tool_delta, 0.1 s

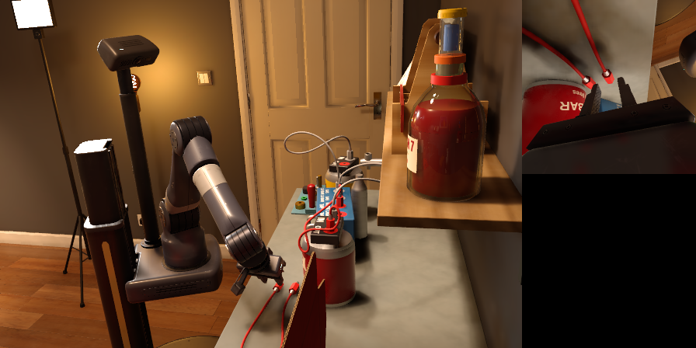R -24 682 1074, 24 80 55, -92 1 39, 33. Base. Camera 733, -3 34 94, 100 8 0

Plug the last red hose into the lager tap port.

R499498525501499501500
